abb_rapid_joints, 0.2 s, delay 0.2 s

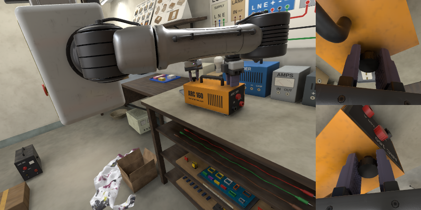R joints 86 27 -93 78 88 -84 -100, 613 -139 147, 0 0 -100, -47 -88 0, 25. L joints 76 22 -77 80 76 -95 108, 598 97 148, 0 0 -100, -79 62 0, 25. Torso joints 322. Base. Camera -65 -604 395, 46 81 -37, 83 -54 -16
T_ROB_R: MoveAbsJ [86.0,26.5,-93.4,78.2,87.6,-84.2,-100.3], vmax, fine, tool0;
T_ROB_R: g_MoveTo 25.3;
T_ROB_L: MoveAbsJ [76.2,22.3,-77.4,79.9,76.1,-94.8,107.6], vmax, fine, tool0;
T_ROB_L: g_MoveTo 24.9;
Set_torso [322.4];
Set_base [0.0,0.0,0.0];

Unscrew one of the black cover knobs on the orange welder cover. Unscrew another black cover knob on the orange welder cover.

T_ROB_R: MoveAbsJ [86.0,26.6,-93.6,78.5,87.5,-84.0,-142.0], vmax, fine, tool0;
T_ROB_R: g_MoveTo 36.3;
T_ROB_L: MoveAbsJ [74.0,21.7,-74.0,79.7,73.6,-97.0,148.9], vmax, fine, tool0;
T_ROB_L: g_MoveTo 35.9;
Set_torso [323.4];
Set_base [0.0,0.1,0.0];
